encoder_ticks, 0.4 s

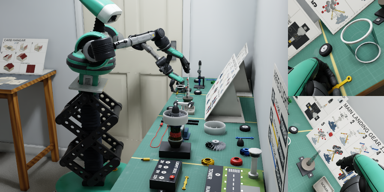R joints -47 107 68 124 82 -64 39, 479 -224 214, -1 0 -100, 97 26 -1, 96, tips 15 -12 123, 21 106 124, 4 106 125, -13 107 122, -28 104 102. L joints 87 49 -100 113 40 -57 70, 512 103 -4, 0 -2 -100, -98 20 -1, 0, tips 17 -35 107, 18 -57 108, 7 -43 74, -10 -40 66, -21 -39 60. Torso joints 228. Base. Camera 381 -1990 617, -4 96 -29, 100 3 -2
1514,3261,2820,3457,2986,1316,2486,96,15,-12,123,21,106,124,4,106,125,-13,107,122,-28,104,102,3033,2602,911,3332,2499,1394,2848,0,17,-35,107,18,-57,108,7,-43,74,-10,-40,66,-21,-39,60,228,0,0,2048

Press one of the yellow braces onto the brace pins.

1514,3262,2820,3456,2987,1316,2486,96,15,-12,123,21,106,124,4,106,125,-13,107,122,-28,104,102,3032,2601,909,3331,2499,1394,2848,0,18,-38,105,19,-53,106,7,-43,71,-10,-40,63,-21,-39,57,228,0,0,2048
